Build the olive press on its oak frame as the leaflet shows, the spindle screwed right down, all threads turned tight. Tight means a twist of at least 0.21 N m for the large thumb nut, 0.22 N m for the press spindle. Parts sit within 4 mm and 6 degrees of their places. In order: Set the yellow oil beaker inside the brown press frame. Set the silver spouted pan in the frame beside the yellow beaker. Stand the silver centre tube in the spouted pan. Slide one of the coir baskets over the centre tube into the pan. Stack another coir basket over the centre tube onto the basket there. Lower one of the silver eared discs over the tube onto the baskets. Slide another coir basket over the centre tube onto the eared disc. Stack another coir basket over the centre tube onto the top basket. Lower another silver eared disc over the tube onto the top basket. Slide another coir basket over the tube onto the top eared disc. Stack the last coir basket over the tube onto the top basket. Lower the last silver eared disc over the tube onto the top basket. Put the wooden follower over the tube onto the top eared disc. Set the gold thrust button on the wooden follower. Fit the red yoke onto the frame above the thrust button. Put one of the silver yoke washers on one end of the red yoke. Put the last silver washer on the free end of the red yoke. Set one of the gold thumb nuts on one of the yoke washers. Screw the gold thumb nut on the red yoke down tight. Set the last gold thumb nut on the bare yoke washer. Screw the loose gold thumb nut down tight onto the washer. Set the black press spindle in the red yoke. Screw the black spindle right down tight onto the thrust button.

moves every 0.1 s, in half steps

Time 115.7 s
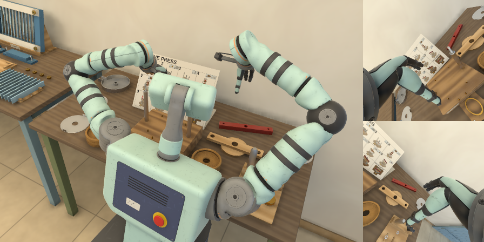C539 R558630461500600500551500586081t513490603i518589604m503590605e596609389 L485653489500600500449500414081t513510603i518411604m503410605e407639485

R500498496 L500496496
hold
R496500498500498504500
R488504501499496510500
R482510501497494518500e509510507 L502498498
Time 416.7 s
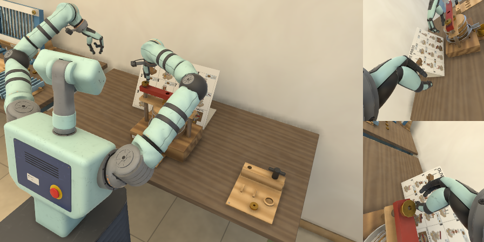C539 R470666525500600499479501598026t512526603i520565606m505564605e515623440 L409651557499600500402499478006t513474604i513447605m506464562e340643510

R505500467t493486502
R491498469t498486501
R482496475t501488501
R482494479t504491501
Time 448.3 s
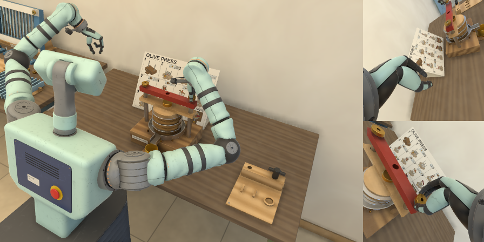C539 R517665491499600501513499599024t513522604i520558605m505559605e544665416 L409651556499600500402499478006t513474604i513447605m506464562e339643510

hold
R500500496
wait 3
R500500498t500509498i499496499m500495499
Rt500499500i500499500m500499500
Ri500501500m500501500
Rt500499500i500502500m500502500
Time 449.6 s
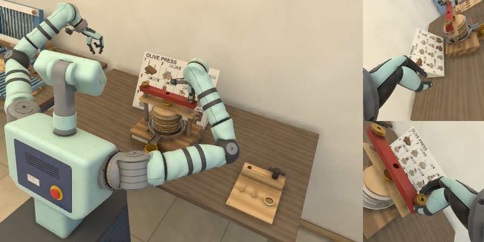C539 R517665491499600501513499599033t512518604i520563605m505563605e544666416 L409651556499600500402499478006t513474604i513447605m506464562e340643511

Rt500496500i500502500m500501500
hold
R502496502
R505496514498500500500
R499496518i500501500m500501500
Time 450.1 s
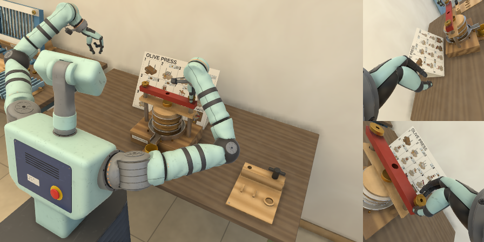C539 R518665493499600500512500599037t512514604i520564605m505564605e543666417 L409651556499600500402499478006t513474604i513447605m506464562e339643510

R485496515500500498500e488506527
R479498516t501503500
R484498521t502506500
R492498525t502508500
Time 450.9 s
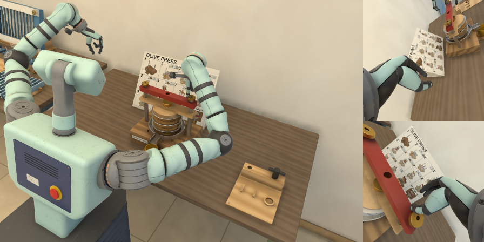C539 R517665502500600499513501599035t519518604i520565605m505565605e540666425 L408651557500600500402500478006t513474604i513447605m506464562e340643511

R533500489t491503499
R528500480t491497500
R518498470t492493501
R506498469t495490501
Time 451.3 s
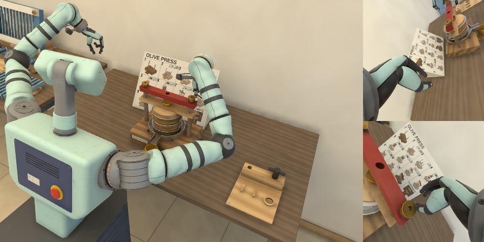C539 R523665499500600500513500599028t510524603i520565605m505565605e542666421 L409651556499600500402499478006t513474604i513447605m506464562e339643511

R494498470t498489501
R482496477t501492501e502506494
R475496486t504496501
R472498496t505498501
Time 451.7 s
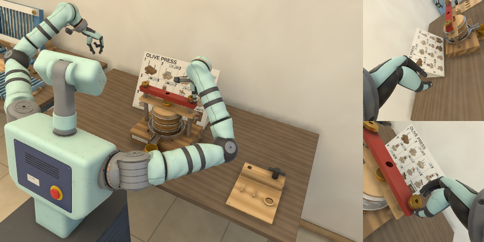C539 R520665494500600500512500599040t508512604i520565605m505565605e543667418 L409651556499600500402499478006t513474604i513447605m506464562e339643510

R472498504t506501500
R475496514t507503500
R482496522t507506500
R492498525t506508500
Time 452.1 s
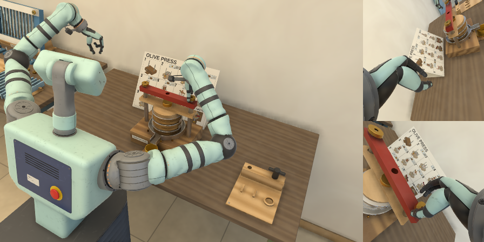C539 R515666497500600500512500599045t514507605i520565605m505565605e541666422 L409651556499600500402499478006t513474604i513447605m506464562e340643510

R506498524t503510500
R518498519t500510499
R527498512t497509499
R530498502t494507499
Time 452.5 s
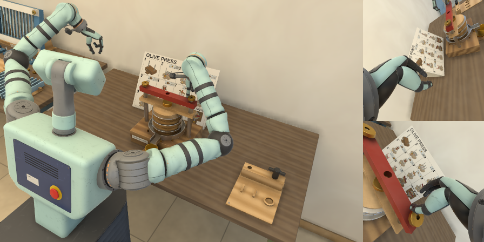C539 R517665501500600500513500599035t521517604i520565605m505565605e540666425 L408651556500600500402500478006t513474604i513447605m506464562e339643510

R533498491t493502500
R528498480t491498500
R520500472t490493501e509512483
R508500469t491488502e507512485
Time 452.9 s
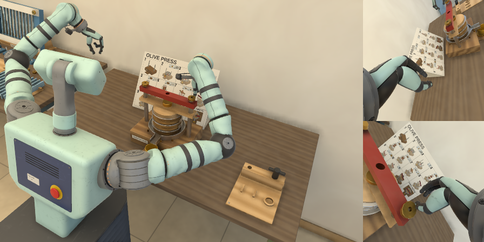C539 R522665499500600500513500599026t513526602i520565605m505565605e541667421 L409651557499600500402499478006t513474604i513447605m506464562e339643510

R494500470t495486502
R484496475t499487501
R475496484t502490500
R471496494t503494500
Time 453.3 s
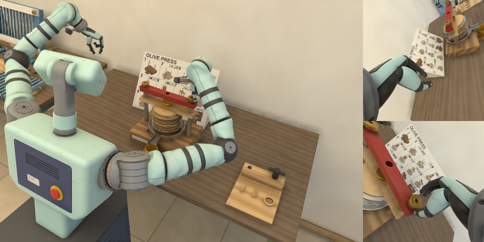C539 R520666494500600500512500599041t507511604i520565605m505565605e543667418 L409651556499600500402499478006t513474604i513447605m506464562e339643510

R472498504t504498500
R477498514t504501501
R486498519t504504501
R496496522t503506501
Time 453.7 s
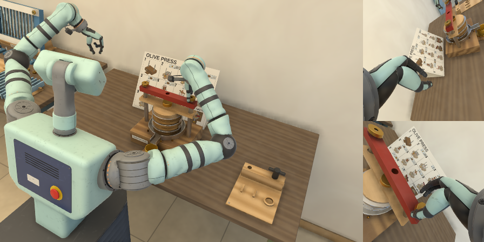C539 R515666497500600500512500599047t512505605i520565605m505565605e541666422 L409651556499600500402499478006t513474604i513447605m506464562e340643510

R506496524t502509500
R516498519t500511500
R527498512t497513499
R534498501t493511499e498514502
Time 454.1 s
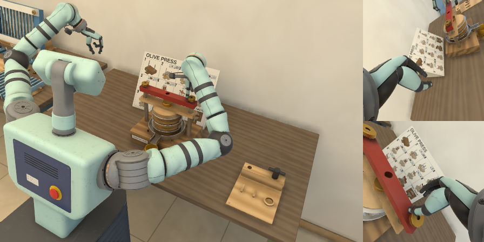C539 R517665501500600500513500599040t522512605i520565605m505565605e540666425 L408651556500600500402500478006t513474604i513447605m506464562e340643511

R535500491t489508499
R532502479
R522500470t489495500
R507498467t492491501
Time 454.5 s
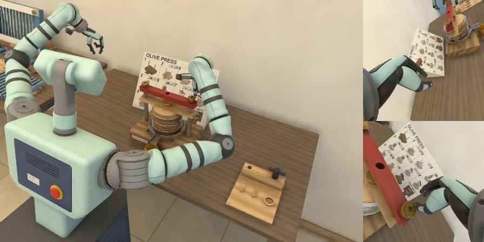C539 R523666499500600500513500599027t512525603i520565605m505565605e541667421 L409651557499600500402499478006t513474604i513447605m506464562e339643511

R494498470t495488501
R482498477t499489501
R475498486t503494501
R474498496t505497501
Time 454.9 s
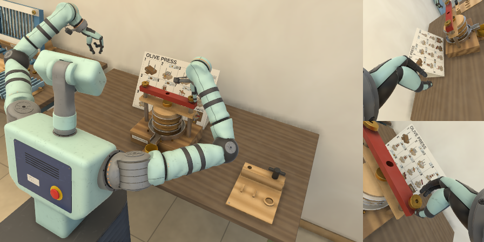C539 R520666494500600500512500599040t507512604i520565605m505565605e543667418 L409651556499600500402499478006t513474604i513447605m506464562e340643510

R472496504t507500501
R475496512
R482496522t508505500
R492498525t506508500
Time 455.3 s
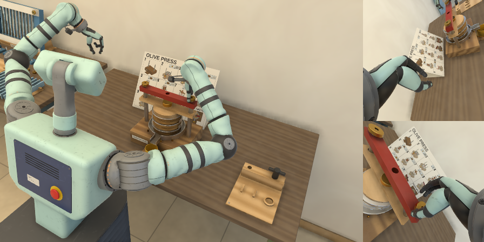C539 R515666496500600500512500599045t513507605i520565605m505565605e541665421 L409651556499600500402499478006t513474604i513447605m506464562e340643510

R506498526t503510499e486512525
R518498521t500510499e490514521
R527498512t497509499
R532498501t495507500
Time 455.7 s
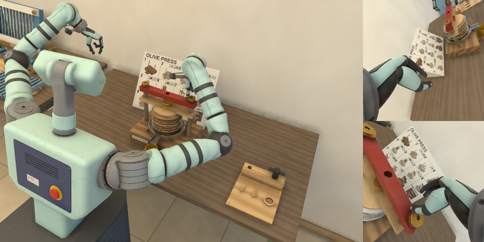C539 R517666501500600499513501599036t520517604i520565605m505565605e540667425 L408651556500600500402499478006t513474604i513447605m506464562e340643511

R533498489t493503500
R528500480t491498501
R520500472t490493501
R510500469t492488501
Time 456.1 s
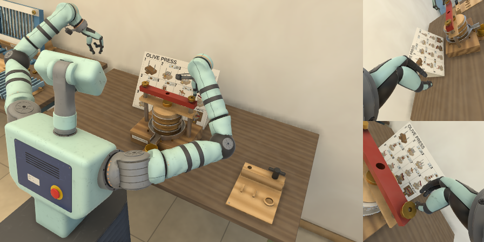C539 R522666499500600500513500599026t513526603i520565605m505565605e542667421 L409651557499600500402499478006t513474604i513447605m506464562e339643511

R495498468t495486501
R482496475t499487501
R475496484t501491501
R477496488t503495501
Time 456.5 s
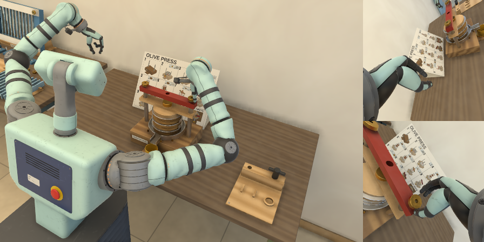C539 R520666494500600500513500599041t508511604i520565605m505565605e543666418 L409651556499600500402499478006t513474604i513447605m506464562e340643511

R486496481t504500500
R496496480t504503500
Rt503504500
hold
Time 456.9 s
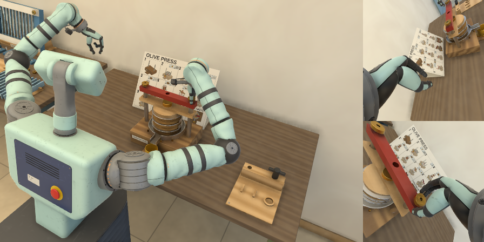C539 R518666491500600500513500599040t512512604i520565605m505565605e544665416 L409651556499600500402499478006t513474604i513447605m506464562e340643511

hold
Rt500501500
hold
hold
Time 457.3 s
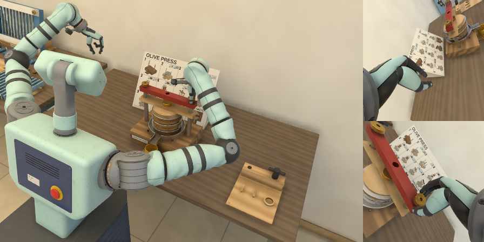C539 R518666491500600500512500599039t513513605i520565605m505565605e544665416 L409651556499600500402499478006t513474604i513447605m506464562e340643511

R501494508e491510517
R499494518
R490496519
R479498516
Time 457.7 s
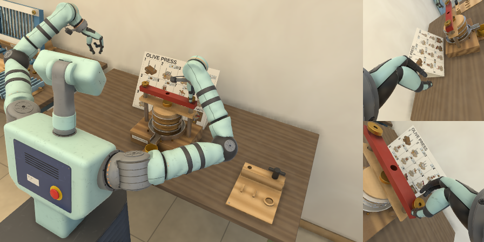C539 R517665495500600500513500599044t512509605i520565605m505565605e542666419 L409651556499600500402499478006t513474604i513447605m506464562e339643510

R481498518t501506499
R488498523t501508499
R500498524t501510499
R512498523t499511499
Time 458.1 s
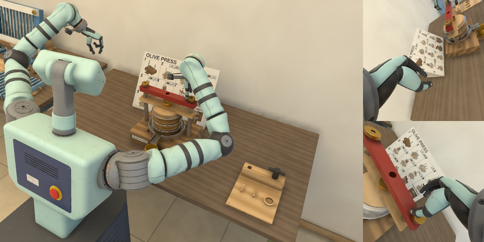C539 R515665500500600500512500599041t516511604i520565605m505565605e540666424 L408651556500600500402499478006t513474604i513447605m506464562e340643510

R523498514t497510499
R531498506t495507500
R534498495t493503500
R531498483t493499501
